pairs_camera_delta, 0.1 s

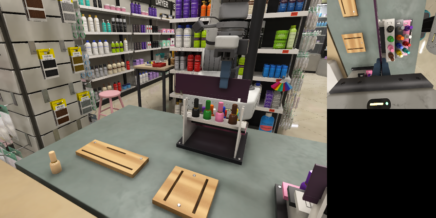R 167 -70 492, 1 93 38, 47 -33 82, 3. Base. Camera 366, -1 -93 -38

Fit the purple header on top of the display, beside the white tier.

position x=+15 y=+6 z=+4 rotation rx=+0.2 ry=+0.1 rz=-0.3 grip=-3 | base forward=+0 left=+0 turn_left=+0.0
